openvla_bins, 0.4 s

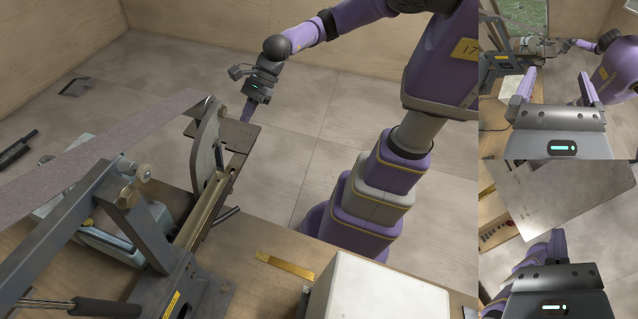R 16 -107 690, -40 85 35, -72 -53 45, 0. L 480 -93 188, -83 -30 46, 54 -64 55, 68. Camera 649, -3 -63 -78

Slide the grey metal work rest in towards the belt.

123 138 121 128 128 127 1 127 130 127 128 128 128 255
